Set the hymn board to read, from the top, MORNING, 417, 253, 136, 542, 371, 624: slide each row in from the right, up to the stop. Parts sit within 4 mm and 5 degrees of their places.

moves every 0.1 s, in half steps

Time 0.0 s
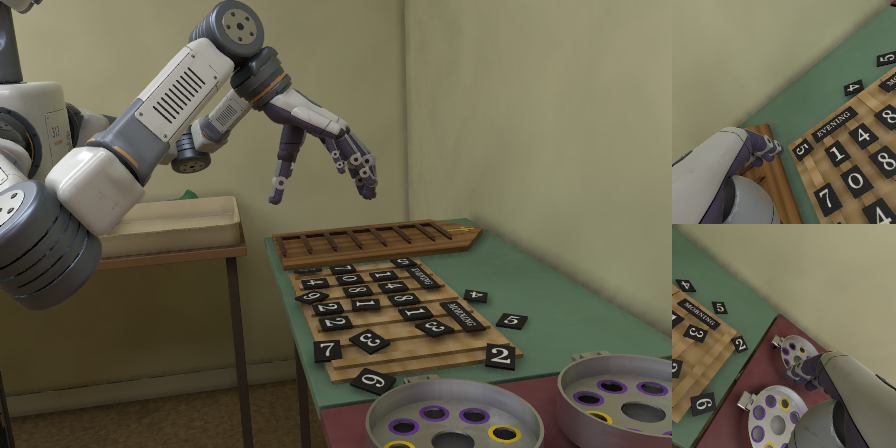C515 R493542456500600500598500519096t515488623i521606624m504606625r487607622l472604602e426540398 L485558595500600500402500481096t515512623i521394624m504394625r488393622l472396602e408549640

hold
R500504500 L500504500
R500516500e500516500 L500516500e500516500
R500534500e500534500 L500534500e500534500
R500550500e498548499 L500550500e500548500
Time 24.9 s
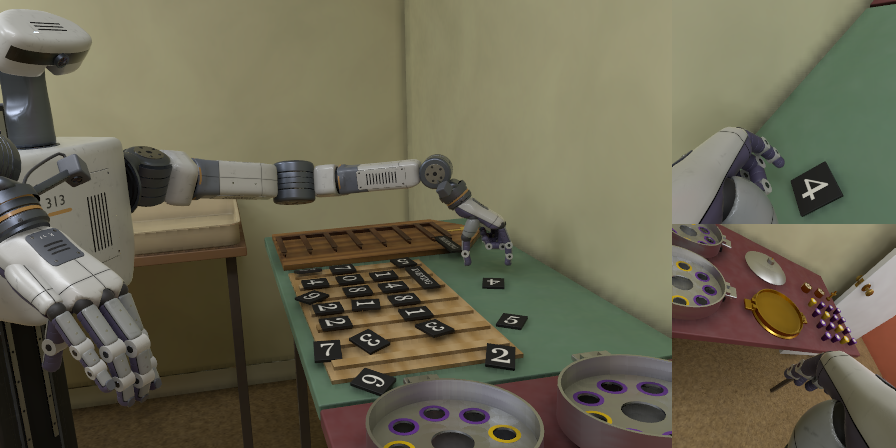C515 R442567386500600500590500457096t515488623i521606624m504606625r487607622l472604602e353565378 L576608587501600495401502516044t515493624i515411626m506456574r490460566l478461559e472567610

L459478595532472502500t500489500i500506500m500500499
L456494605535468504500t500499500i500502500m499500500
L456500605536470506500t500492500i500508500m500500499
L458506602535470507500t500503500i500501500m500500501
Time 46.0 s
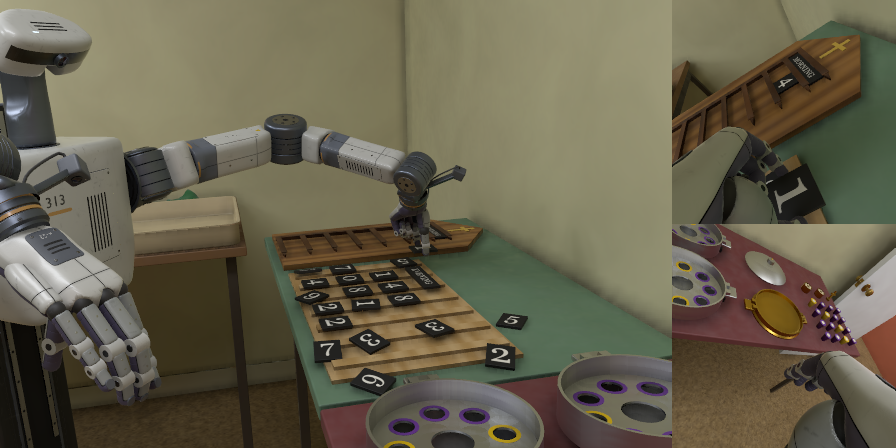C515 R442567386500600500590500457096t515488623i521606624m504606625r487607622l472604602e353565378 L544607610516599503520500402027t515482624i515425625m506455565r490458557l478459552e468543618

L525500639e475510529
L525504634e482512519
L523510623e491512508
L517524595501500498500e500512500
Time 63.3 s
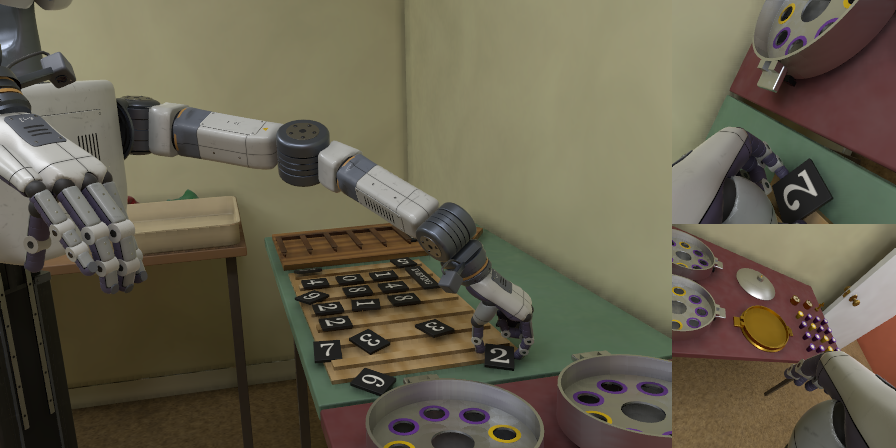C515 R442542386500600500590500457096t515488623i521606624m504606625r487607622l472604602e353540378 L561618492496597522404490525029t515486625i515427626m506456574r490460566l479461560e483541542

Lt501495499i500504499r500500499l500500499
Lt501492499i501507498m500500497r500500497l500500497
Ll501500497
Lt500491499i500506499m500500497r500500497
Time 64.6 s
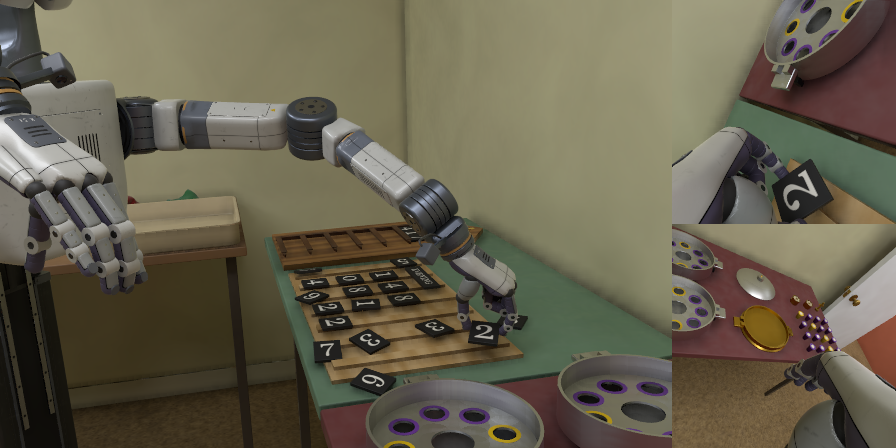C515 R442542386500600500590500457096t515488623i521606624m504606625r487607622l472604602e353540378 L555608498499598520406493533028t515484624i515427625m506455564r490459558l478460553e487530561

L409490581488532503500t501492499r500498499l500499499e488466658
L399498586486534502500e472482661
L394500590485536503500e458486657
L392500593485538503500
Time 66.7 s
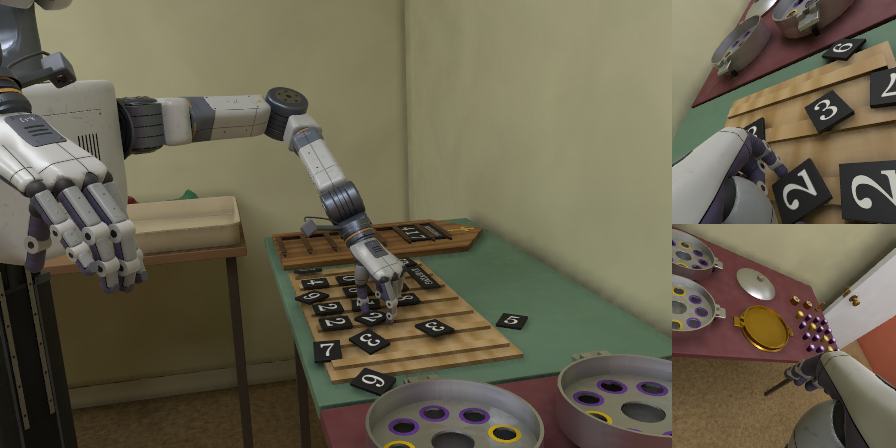C515 R442542386500600500590500457096t515488623i521606624m504606625r487607622l472604602e354540378 L514616532500600500434500575034t515488624i515423625m506455564r490457557l478459552e469529618

Lt500503500i500493500m500501507r500500504l501503503
Lm500501507r500502506l501502504
Lm500500505r500501503l500500502
Lm500500503r500500502l500500502
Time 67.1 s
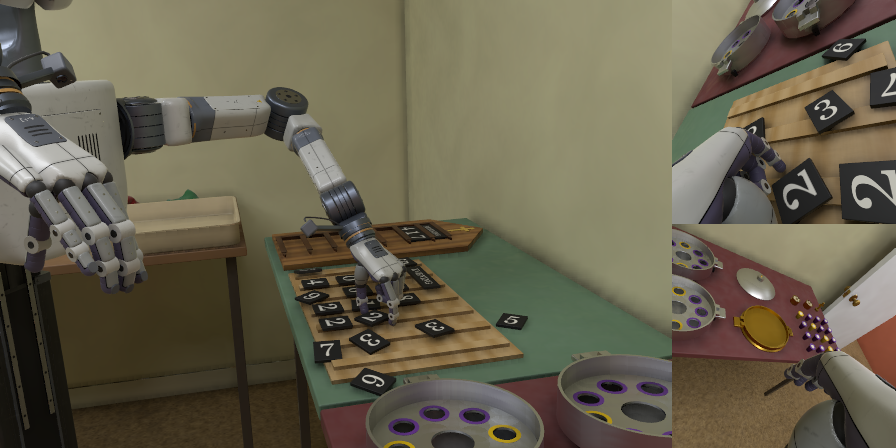C515 R442542386500600500590500457096t515488623i521606624m504606625r487607622l472604602e354540378 L514616532500600500434500575038t515490624i515417625m506456573r490459563l478461556e469529618

Lm500500502r500500502l501501502
L500496500l501501503
L500490500m500500501
L500480500r500501501e500484503
L500470500r500501501l500499501e495484506
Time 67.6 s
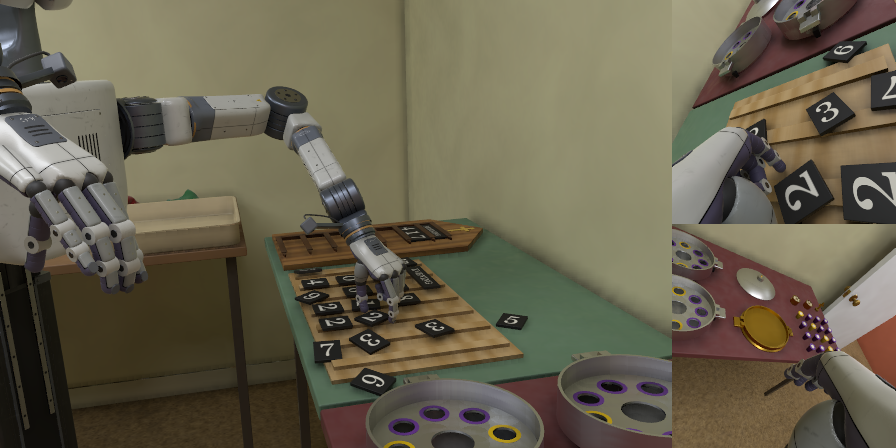C515 R442542386500600500590500457096t515488623i521606624m504606625r487607622l472604602e354540378 L514615532500600500434500575038t515490624i515417625m506457574r490459565l479462559e468528618

L501466498e492484507
L500470500r500500501
L500480500
hold
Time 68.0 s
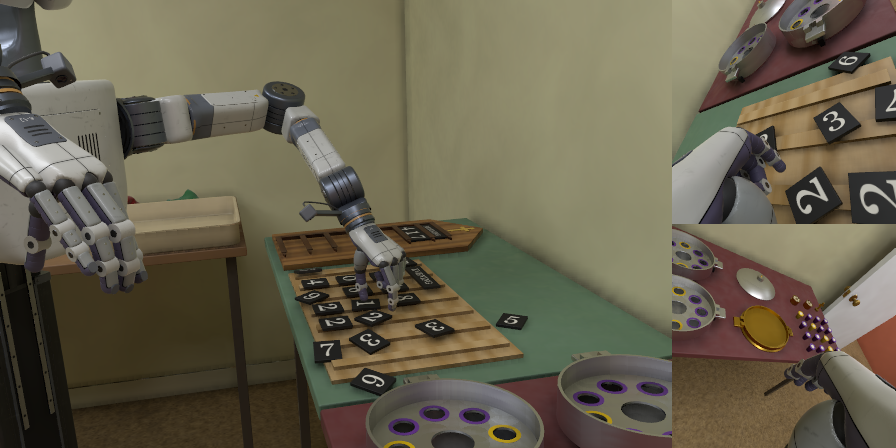C515 R442542386500600500590500457096t515488623i521606624m504606625r487607622l472604602e353540378 L514609532500600500434500575038t515490624i515417625m506456574r490460566l479461560e467525619

hold
hold
L500498500501488498500t500505500i500494500
L498494499503474500500
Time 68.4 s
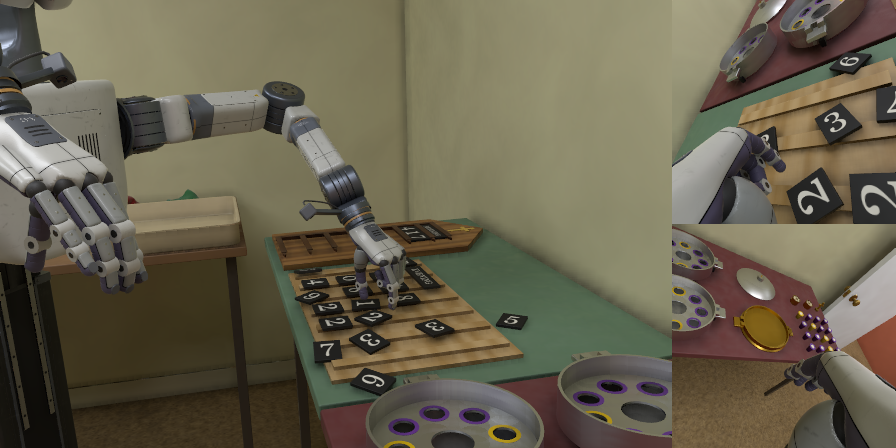C515 R442542386500600500590500457096t515488623i521606624m504606625r487607622l472604602e353540378 L514608532500600500432500574040t515491624i515416625m506456574r490460566l479461560e467526619

L497492498504458498500
L498492496504446495500
L498496496505438494500
L498498496505434497500e530506462
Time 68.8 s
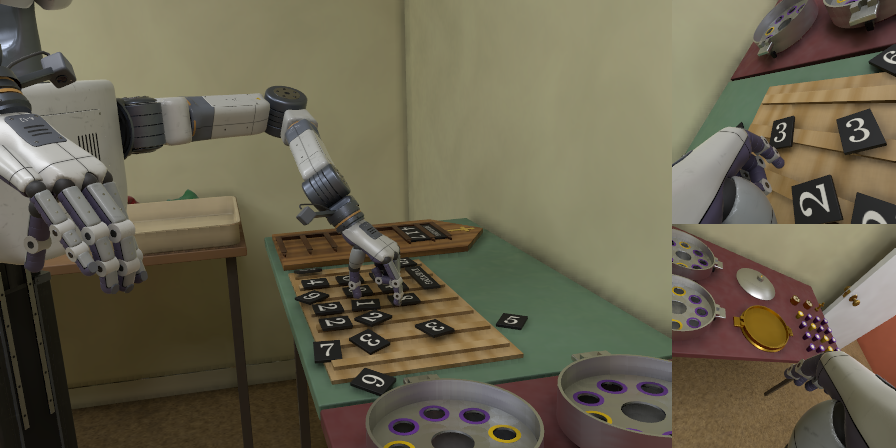C515 R442542386500600500590500457096t515488623i521606624m504606625r487607622l472604602e353540378 L514607532502600503412500547046t515495624i515411625m506456574r490460566l479461560e469528617

L497500495507436498500
L498500496507434498500
L498500496507436498500
L498500496507434501500e538504433
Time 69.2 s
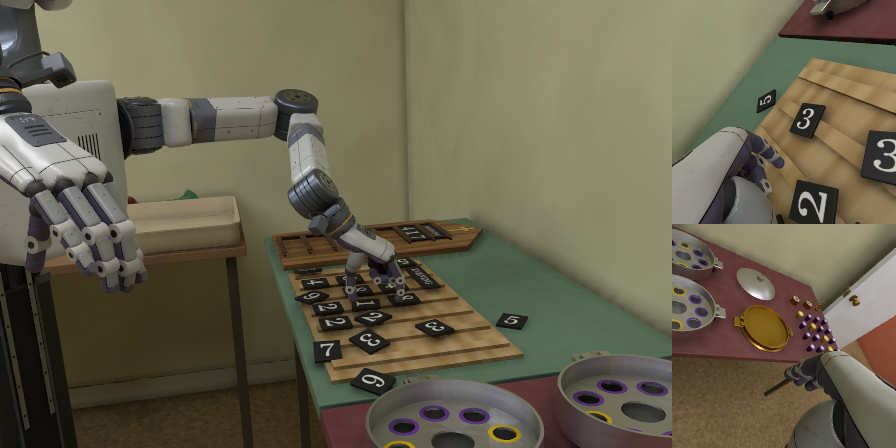C515 R442542386500600500590500457096t515488623i521606624m504606625r487607622l472604602e354540378 L513607531501600508400501504046t515495624i515411625m506456574r490460566l479461560e476530607

L498502496509436502500
L498502496509436502500
L500504497509436502500
L500506497506436502500
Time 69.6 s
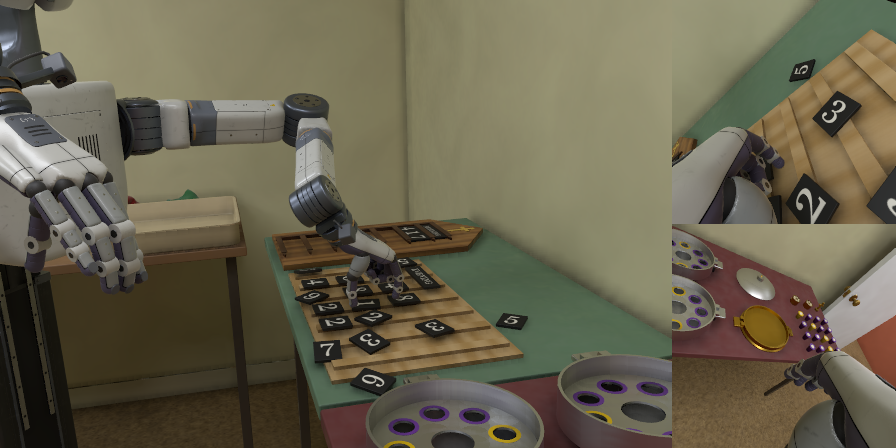C515 R442542386500600500590500457096t515488623i521606624m504606625r487607622l472604602e354540378 L513607531496599512408501461046t515495624i515411625m506456574r490460566l479461560e482532593

L500512497506436502500e518516438
L500516497506440505500
L500520497505454504500
L498522499503470502500
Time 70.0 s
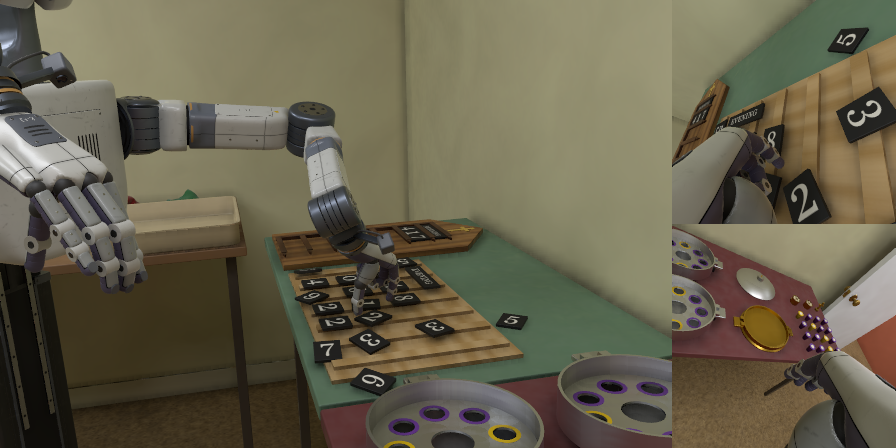C515 R442542386500600500590500457096t515488623i521606624m504606625r487607622l472604602e354540378 L512610530489599513431501428046t515495624i515411625m506456574r490460566l479461560e485535583

L500514500
L500506500
L500500500500500500500
L500500500
hold
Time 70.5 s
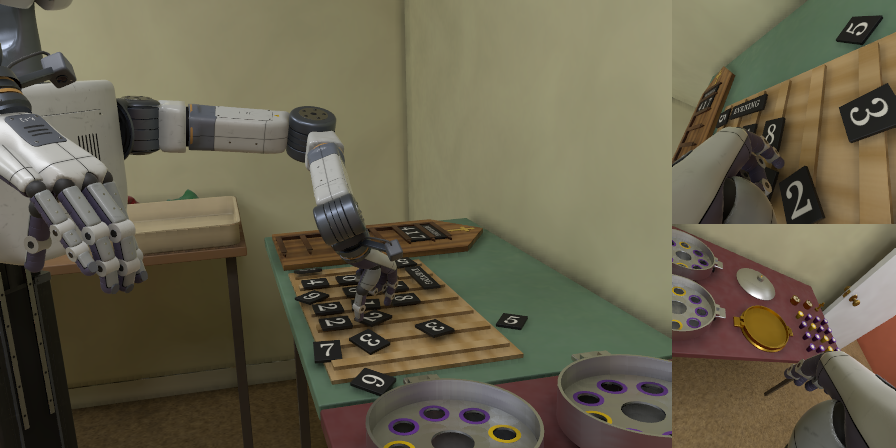C515 R442542386500600500590500457096t515488623i521606624m504606625r487607622l472604602e354540378 L512612530488598513435501424046t515495624i515411625m506456574r490460566l479461560e485537581

L500510500t500495500i500506500
L499524502500502500500
L499530502t500495500i500506500
L499518502t500496500i500505500
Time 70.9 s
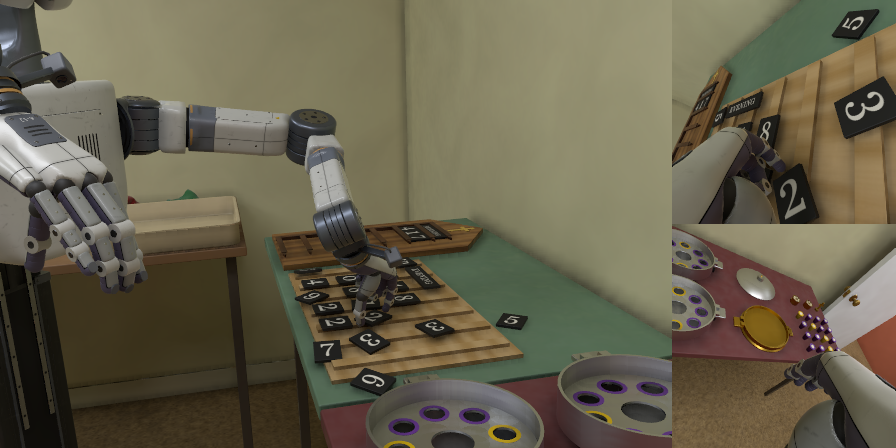C515 R442542386500600500590500457096t515488623i521606624m504606625r487607622l472604602e354540378 L512616531488598513434502425039t515490624i515417625m506456574r490460566l479461560e485539581

Lt500496500i500505500
Lt500496500i500505500
Lt501499500i500502500
Lt501495500i501506500m500500498r500500498l500500498
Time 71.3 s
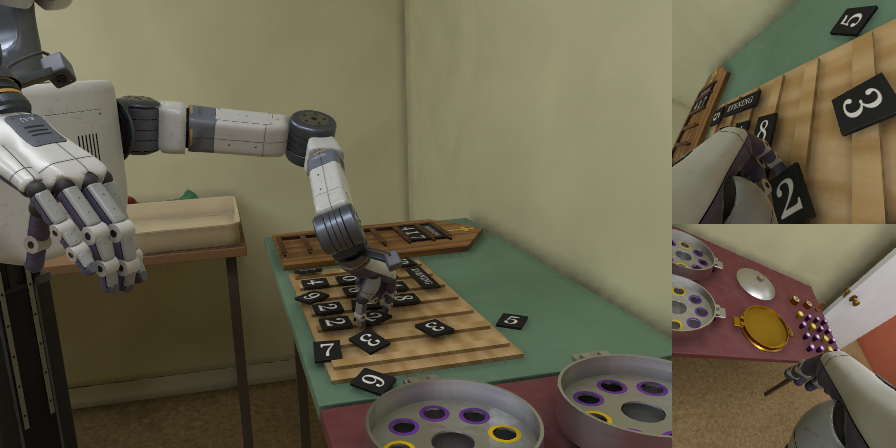C515 R442542386500600500590500457096t515488623i521606624m504606625r487607622l472604602e354540378 L512616531488598513434501425036t515489624i515420625m506456574r490460566l479461560e485539581

L502492501t501494500i501507500m500500497r500500497
L501476506t500492499i501508499m500500497r500500497l501500497
L506462525500504500500t500491499m500500497r500500497
L511454557499510502500i500507499m500500497r500500497l501499498e488464564
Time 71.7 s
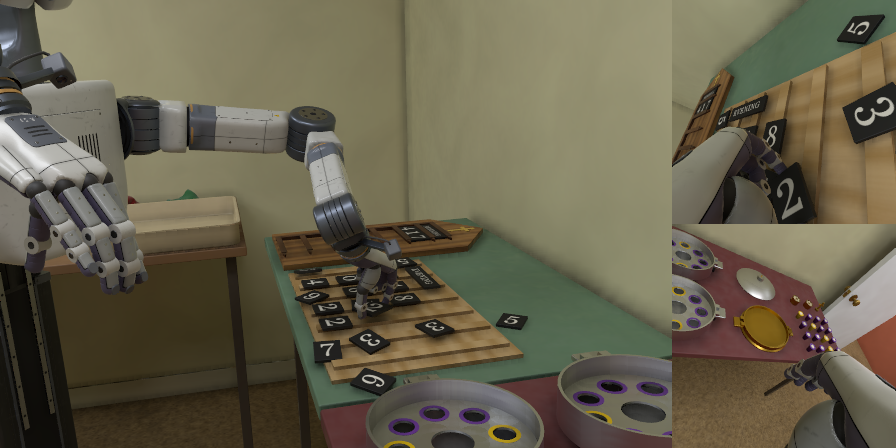C515 R442542386500600500590500457096t515488623i521606624m504606625r487607622l472604602e354540378 L513611534488598513433501426034t515488624i515421625m506456570r490460562l479461556e485537583

L520462594499514502500m500500497r500500497l500500498e476460593
L525476621500516500500t500493500m500500497r500500497l500500498
L526492635500518500500
L528498639500520500500t500492500m500500497r500499498l500499498
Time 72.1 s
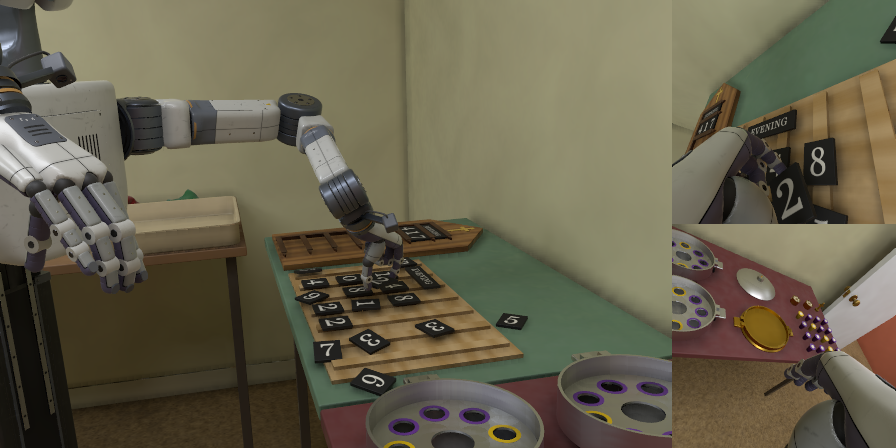C515 R442542386500600500590500457096t515488623i521606624m504606625r487607622l472604602e354540378 L518607557489598514425501434034t515488624i515421625m506456567r490460559l479460554e478531604

L528500642500522500500
L528500639500522500500e423484602
L528500639500520500500m500499499r499499499l500499499
L530500640500520500500
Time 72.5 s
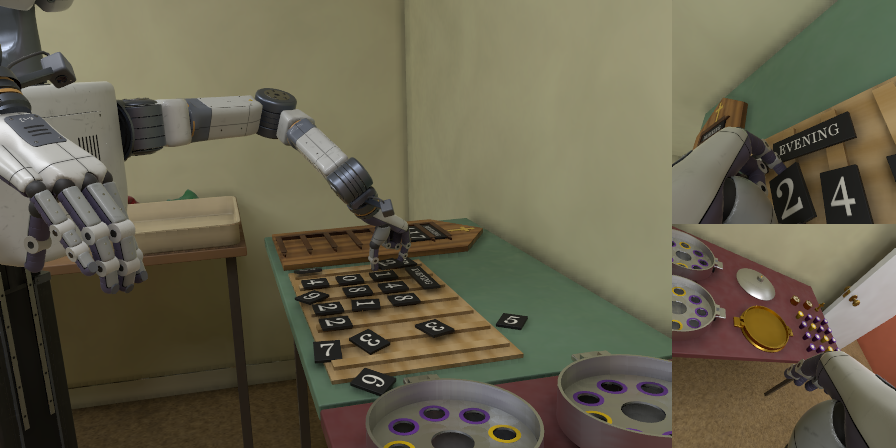C515 R442542386500600500590500457096t515488623i521606624m504606625r487607622l472604602e354540378 L523607585490598515416500446034t515488625i515421625m506456564r490458558l478459552e462529625

L530500640500520500500
L530500640500520500500
L528500639498520499500
L527500641500520497500
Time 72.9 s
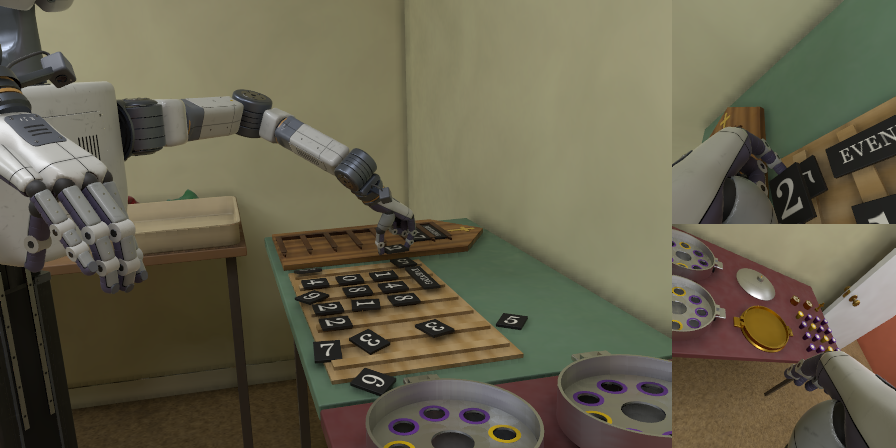C515 R442542386500600500590500457096t515488623i521606624m504606625r487607622l472604602e354540378 L529607613492598515409500458035t515488625i515421625m506455564r490458558l478459552e447529637

L528502639501520498500
L527504631500520500500
L523516610500516500500
L518528580501512498500
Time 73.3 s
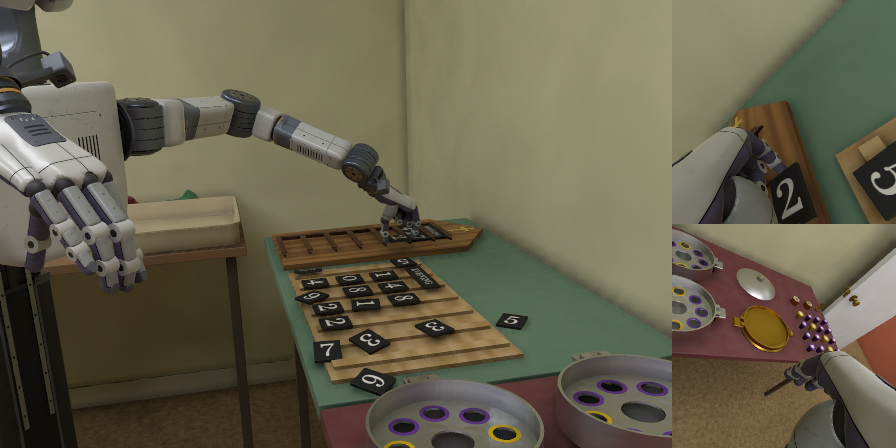C515 R442542386500600500590500457096t515488623i521606624m504606625r487607622l472604602e354540378 L534609638494599516405500469035t515488625i515421625m506455564r490458558l478459552e439529641

L510536549501508498500
L506532522
L502522507
L500510500t499492499
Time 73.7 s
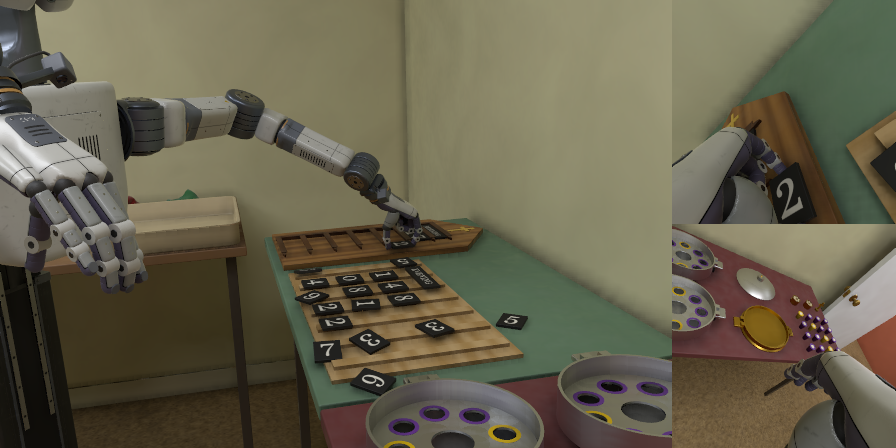C515 R442542386500600500590500457096t515488623i521606624m504606625r487607622l472604602e354540378 L536615642495598517404500472035t515488625i515421625m506455564r490458558l478459552e441529640

hold
hold
L500502500
Lt500495500i501506500
L500500503t500498500i500502500
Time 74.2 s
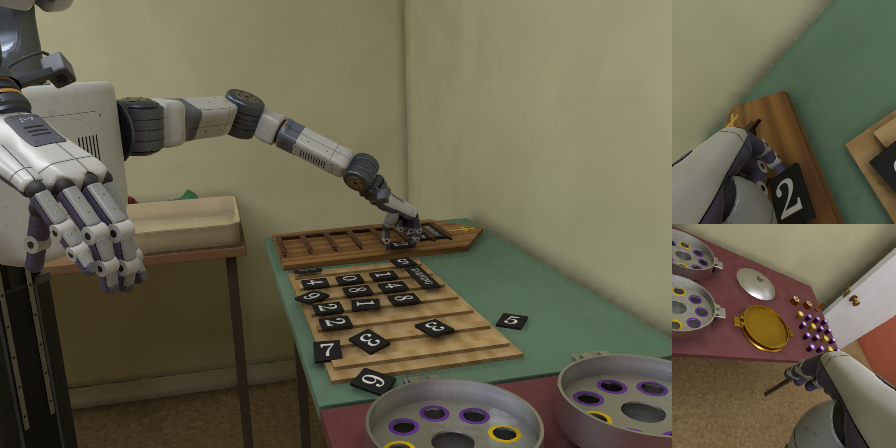C515 R442542386500600500590500457096t515488623i521606624m504606625r487607622l472604602e354540378 L535615642495598517404500472035t514488624i515421625m506455564r490458558l478459552e441529640

L500500503500498500500t500501500i500499500
L501500506499498502500t500503500i500497500
L502498501t500505500i500495500
L508496473499504507500t501507500i500491500m500501504r500500503l500501502
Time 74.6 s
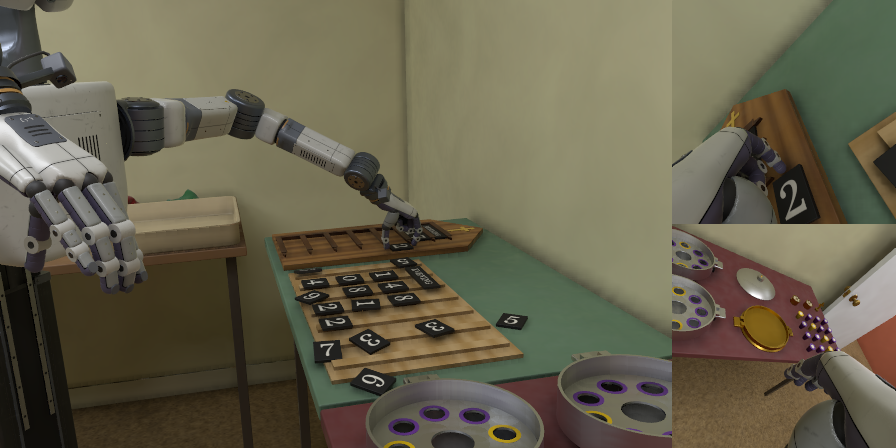C515 R442542386500600500590500457096t515488623i521606624m504606625r487607622l472604602e354540378 L535615643494598516404499471041t514492624i515417625m506455564r490458558l478459552e441529640

L509494443497508513500t501504500i500493500m500500506r500500504l501503503
L479492443495514519500t501501500i500497500m500500506r500501503l501502504
L443492468494516523500m500500506r500500502l500500502
L440494501r500500502l500500502
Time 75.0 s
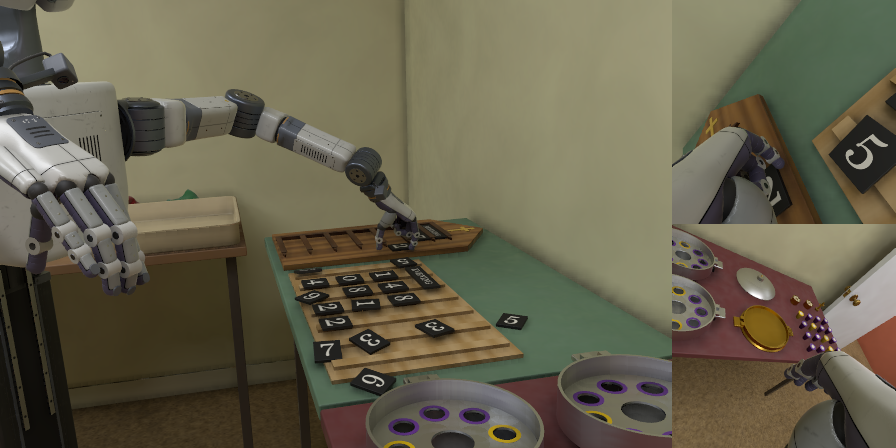C515 R442542386500600500590500457096t515488623i521606624m504606625r487607622l472604602e354540378 L529613634483597515403486480046t515495624i515412625m506456572r490459562l478460556e441529640

L462496526497504508500r500500502l501501502
L479500552m500500501r500500502l501501503
L486502570r500500502
L484502582r500500502
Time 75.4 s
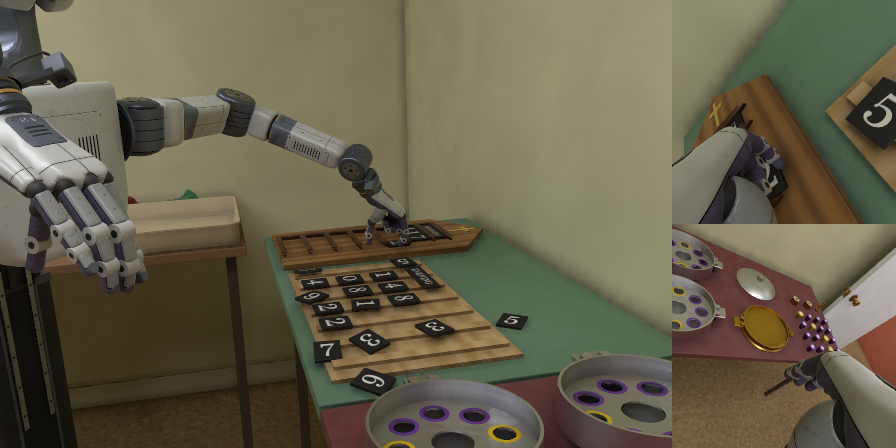C515 R442542386500600500590500457096t515488623i521606624m504606625r487607622l472604602e354540378 L525613644481597514403484481045t515495624i515412625m506456574r490459565l479462559e435528643

L484500582
L487500566r500501501
L491500547
L497500523
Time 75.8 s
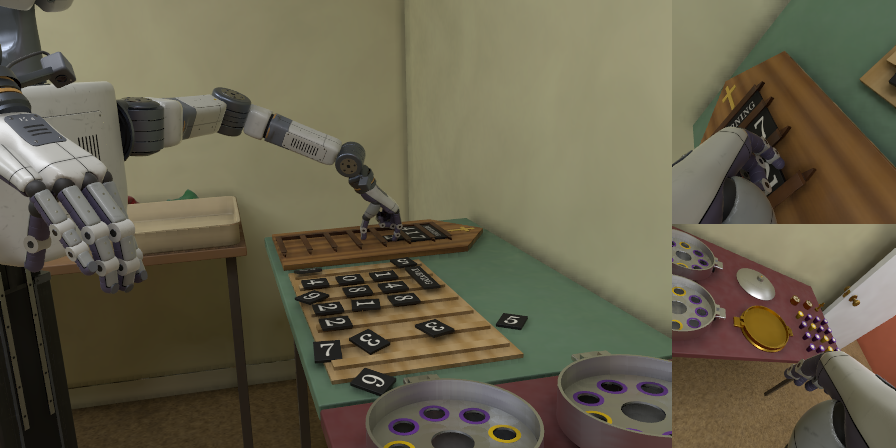C515 R442542386500600500590500457096t515488623i521606624m504606625r487607622l472604602e354540378 L522613656481597514403484481045t515495624i515412625m506456574r490460566l479462559e433528644

L498500509
hold
hold
hold
L504488488
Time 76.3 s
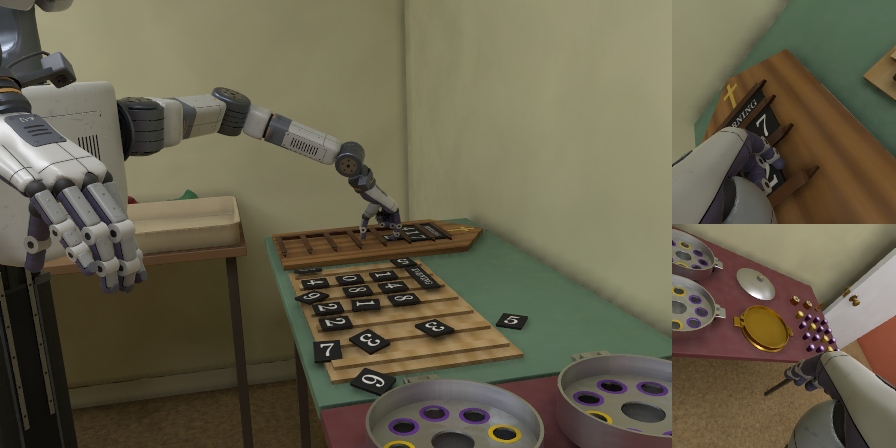C515 R442542386500600500590500457096t515488623i521606624m504606625r487607622l472604602e354540378 L522613657481597514403484481045t515495624i515412625m506456574r490460566l479462559e432528644

L507476472500498497500
L514470443495496493500
L515472426493494492500
L514482443495496493500
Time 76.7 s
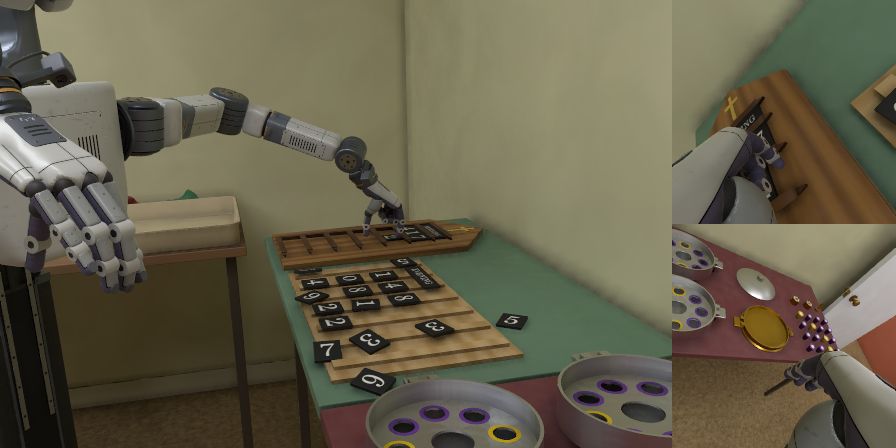C515 R442542386500600500590500457096t515488623i521606624m504606625r487607622l472604602e354540378 L525608647484598511403487479045t515495624i515412625m506456574r490460566l479462559e432527644

L507492475
hold
hold
hold
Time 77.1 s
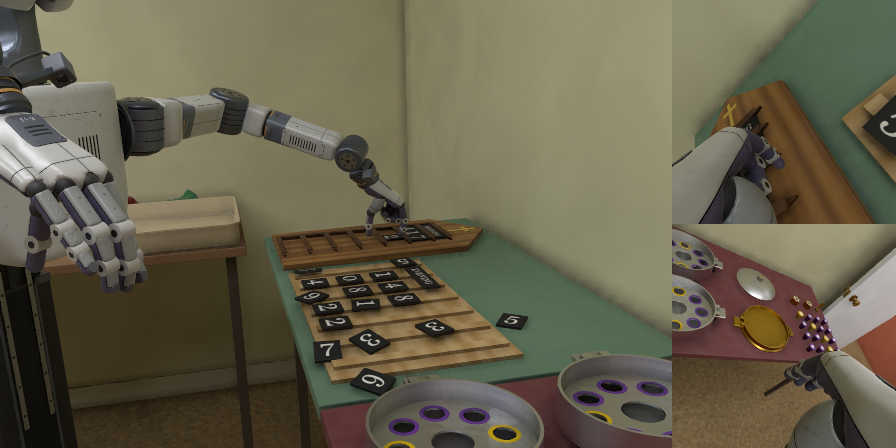C515 R442542386500600500590500457096t515488623i521606624m504606625r487607622l472604602e354540378 L525607644486598510403488478045t515495624i515412625m506456574r490460566l479462559e432527644

Li500499500
Lt500504500i500495500
Lt500510500i500489500
Lt500515499i500486499
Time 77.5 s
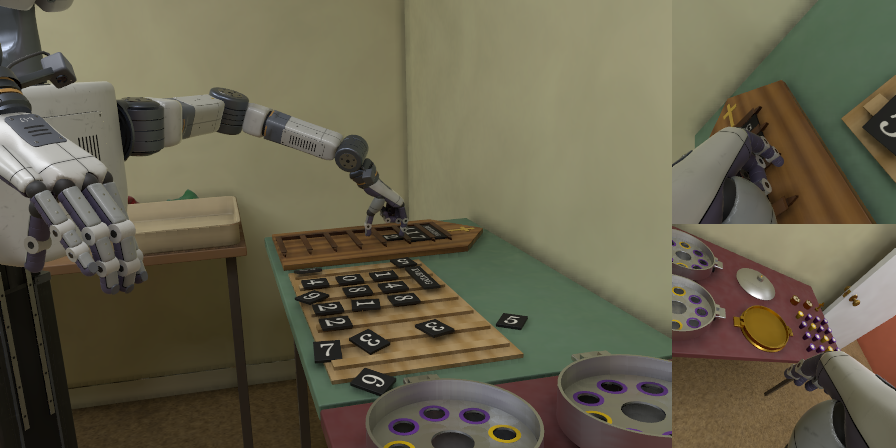C515 R442542386500600500590500457096t515488623i521606624m504606625r487607622l472604602e354540378 L525607644486598510403488478053t515499625i515406626m506456574r490460566l479462559e432527644

Lt500514498i500488498
hold
hold
Lt500501500
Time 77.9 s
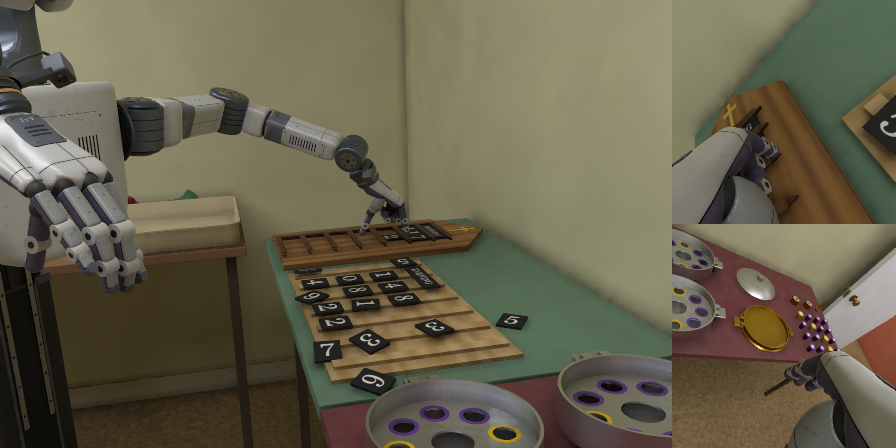C515 R442542386500600500590500457096t515488623i521606624m504606625r487607622l472604602e354540378 L525607644486598510403488478072t515512623i515394624m506456574r490460566l479462559e432527644

hold
hold
L504500482498498499500t500484501i500512502
L508500463497496495500t500488502
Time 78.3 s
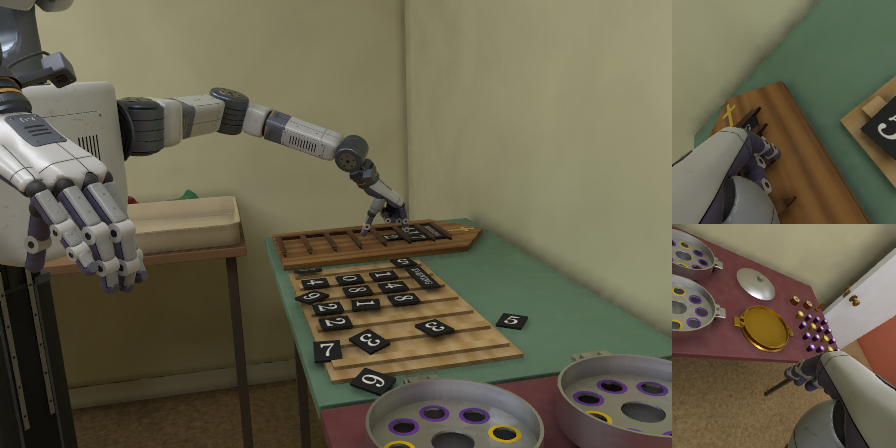C515 R442542386500600500590500457096t515488623i521606624m504606625r487607622l472604602e354540378 L526607642486599509403489477060t515504624i515402625m506456574r490460566l479462559e432527644

L514500440495494491500t500488500i500513500
L517500430493492489500t500492496i500511492
L520500419493492489500t500490489i500510489
L520504419493492489500t501488496i501507500l500499500
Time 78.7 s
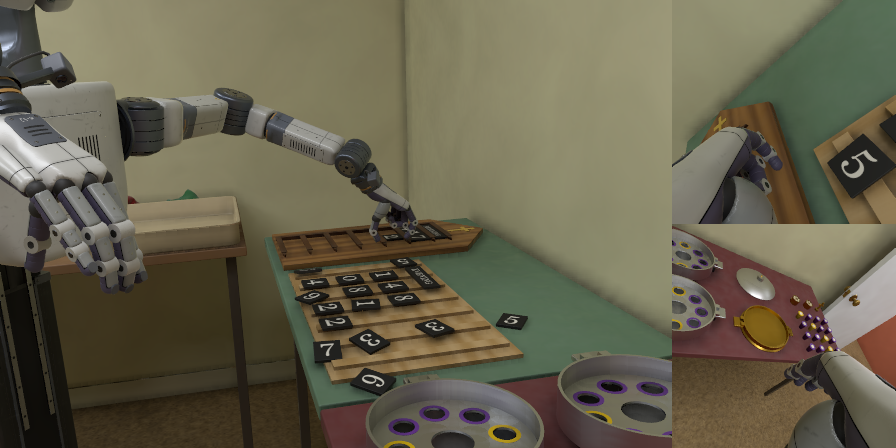C515 R442542386500600500590500457096t515488623i521606624m504606625r487607622l472604602e354540378 L530607628493600505404495473039t515490618i515417617m506456574r490460566l479462559e435528643

L518508422493492489500t500502501i500499499
L516514431495494491500t500501497i500500496
L512520446495494493500t500496498i500505499
L509526459497496495500t501481495i502515499m500500497r500500497l500500498
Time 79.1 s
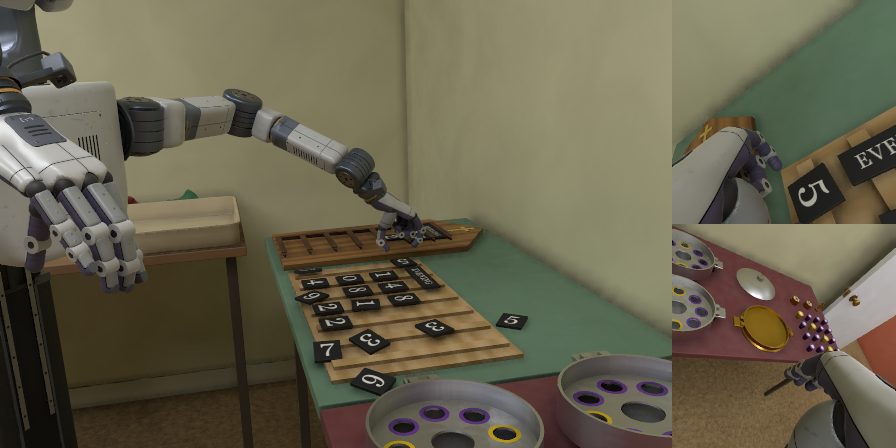C515 R442542386500600500590500457096t515488623i521606624m504606625r487607622l472604602e354540378 L533610615499600501405499468034t515487617i515420618m506456574r490460566l479461559e440529641

L505528474t500499497i500500499m500500501r500500501l501500500
L503524487498500499500t500497499i501504496m500500499r500500499l501500499
Lt501493499i501508496m500500497r500500497l500500498
L500504500t499506500i499495500m500500501r500500501l500500501
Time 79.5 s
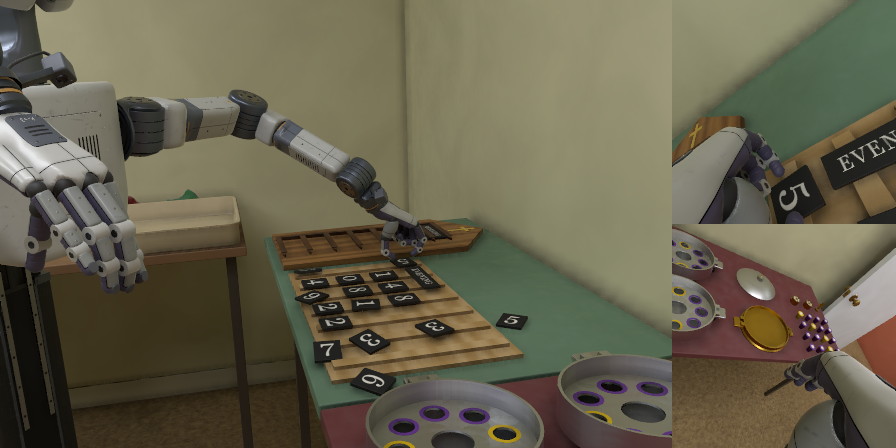C515 R442542386500600500590500457096t515488623i521606624m504606625r487607622l472604602e354540378 L533614612500600500405500468020t516478616i517430614m506456571r490460563l479461557e443530639

Lt500502499i500497500m500501500r500499500l500500501
Lt499511498i499489500m500500503r500500503l500500502
Lt500503501i500498499m500500501r500500501
L502510501t500501494i500499493
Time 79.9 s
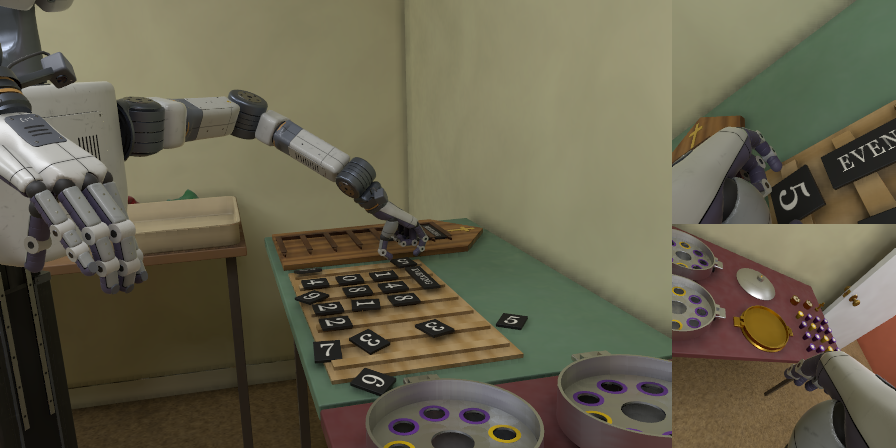C515 R442542386500600500590500457096t515488623i521606624m504606625r487607622l472604602e354540378 L533614612500600500405500468033t515487615i516420614m506457574r490460566l478461559e443530639

L502526501501500498500t500497492i500502493
L502532501t500498493i500502495
L500526500t500498497i500504499
L500514500t501496499i501505500
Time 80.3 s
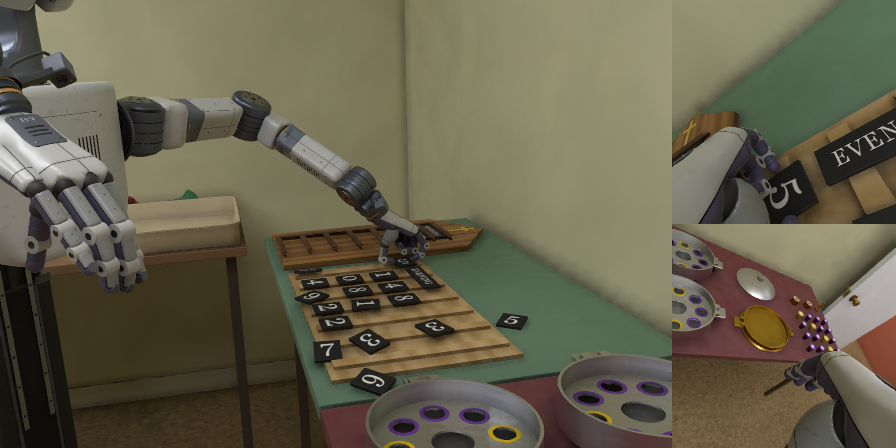C515 R442542386500600500590500457096t515488623i521606624m504606625r487607622l472604602e354540378 L534619612500600500405500468028t516483607i516424608m506457574r490460566l478461559e445530638

L500508500t501495499i501505500
L500504500t500499500i500501500
Lt500497500i500503499m500500499r500500499l501500499
Lt500497499i500504498m500500497r500500497l501500497
Lt501496499i501505499
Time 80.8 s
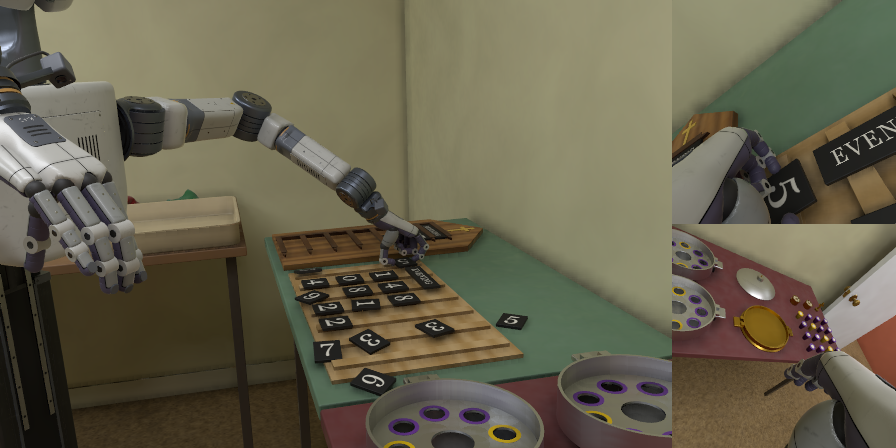C515 R442542386500600500590500457096t515488623i521606624m504606625r487607622l472604602e354540378 L534620612501600500405501468026t516482607i516426607m506457573r490460565l479461558e445531638

L500500500m500500497r500500497
L500492500t500496499m500500497r500500497l500500498
L500484500m500500497l500500498
L499476502500498500500m500500497r500500497l500499498
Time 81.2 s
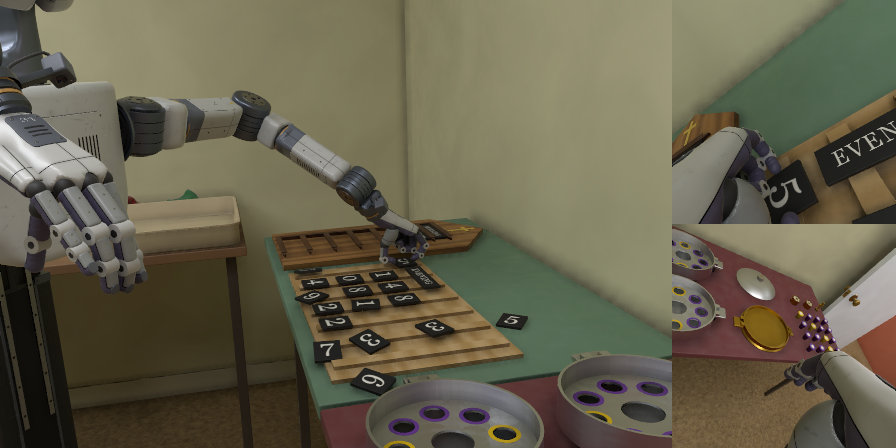C515 R442542386500600500590500457096t515488623i521606624m504606625r487607622l472604602e354540378 L534618612500600500405500468025t516481607i517426608m506456569r490460561l479461555e445530638

L501468506500492500500
L502456514500480500500m500500497r500499498l500499498
L502454527500464500500
L502462537500450500500
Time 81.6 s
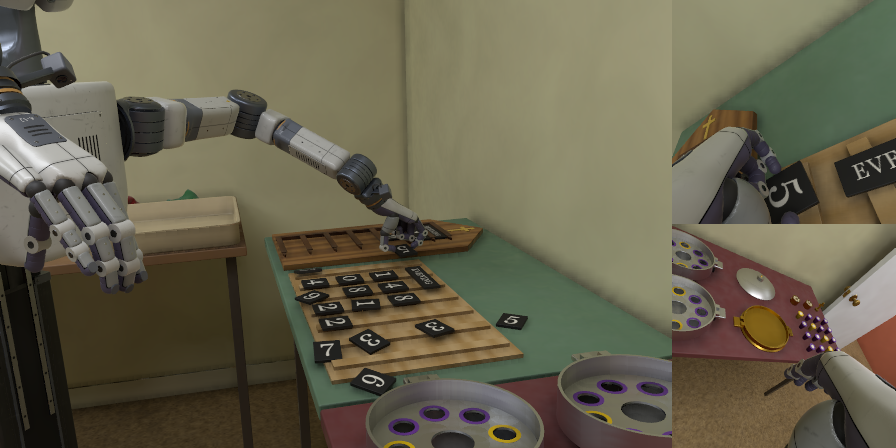C515 R442542386500600500590500457096t515488623i521606624m504606625r487607622l472604602e354540378 L534611615500600500410501456025t516481607i517426608m506456565r490459559l478459553e443529639

L502476542500442500500m500499499r500499499l500499499
L504486544500440500500
L503494545502438501500
L504498544502438501500
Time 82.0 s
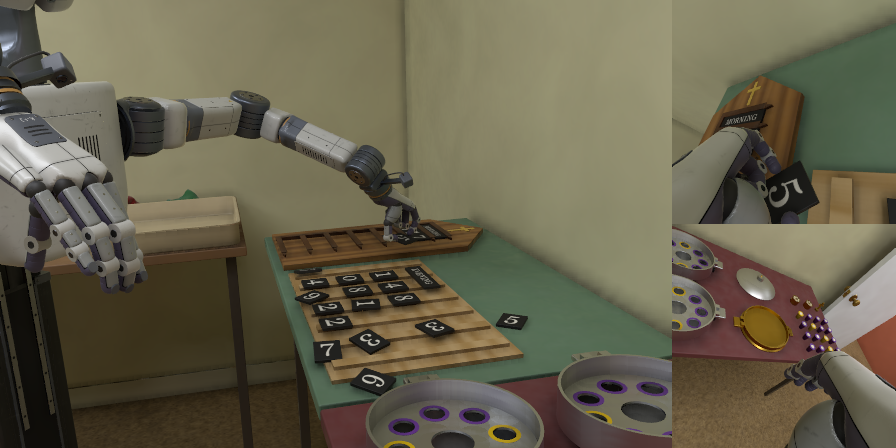C515 R442542386500600500590500457096t515488623i521606624m504606625r487607622l472604602e354540378 L534607624500600500435500424026t516481607i517426608m506456564r490458558l478458552e446530637

L504500544500440500500
L503500545500440500500e534500479
L501504547500438500500e537500476
L504506544500440500500e538502471
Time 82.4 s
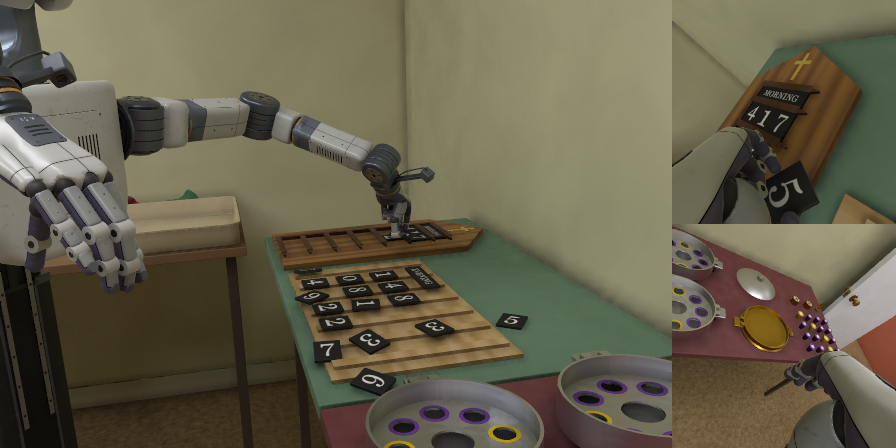C515 R442542386500600500590500457096t515488623i521606624m504606625r487607622l472604602e354540378 L535607633500600500471500404026t516481607i517426608m506455564r490458558l478458552e452530633

L504514544502440501500
L502524542502442501500
L502536537500450500500
L500544526500464500500
